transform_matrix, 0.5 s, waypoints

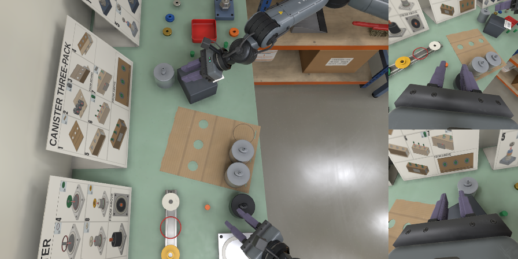R 779 -139 136, 81 12 -58, 16 -99 2, 28. L 587 309 160, 61 -51 -60, -64 -77 0, 37. Base. Camera 720 333 954, 1 -32 -95, -99 -11 3
right matrix: 0.571 0.161 0.805 0.779 0.112 -0.987 0.118 -0.139 0.813 0.023 -0.581 0.136; gripper: 0.028
left matrix: 0.465 -0.639 0.613 0.587 -0.384 -0.769 -0.511 0.309 0.798 0.002 -0.603 0.160; gripper: 0.037
base: 0.000 0.000 0.000

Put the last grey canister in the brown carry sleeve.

right matrix: 0.557 -0.076 0.827 0.836 -0.039 -0.997 -0.066 -0.175 0.830 0.004 -0.558 0.118; gripper: 0.044
left matrix: 0.465 -0.640 0.612 0.587 -0.384 -0.769 -0.511 0.309 0.798 0.002 -0.603 0.160
